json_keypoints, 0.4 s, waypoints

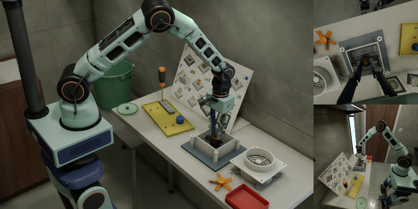R 506 -224 91, 0 0 -100, -2 100 0, 28. Base. Camera -381 -992 955, 51 67 -54, 80 -61 0
{"arm": {"points": [505.6, -223.8, 211.1, 506.5, -247.8, 91.1, 505.6, -199.7, 91.1]}, "base": [0.0, 0.0, 0.000]}

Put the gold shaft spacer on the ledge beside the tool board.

{"arm": {"points": [505.6, -223.9, 211.2, 506.3, -234.3, 91.2, 505.8, -213.4, 91.3]}, "base": [-0.2, 0.1, 0.000]}
